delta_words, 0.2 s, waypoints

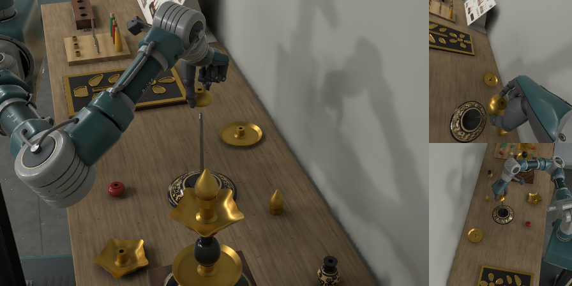R -30 641 1079, 0 100 -1, 42 1 91, 29, tips 15 16 124, 14 75 125, 7 45 63, -10 43 56, -22 42 51. Base. Camera 888, 0 58 82, 100 0 0

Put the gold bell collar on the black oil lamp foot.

R right 1 down 7 near 15 tipaway 0 close 15t502528493i504474494m500499501r500499501l500500500 B500500500
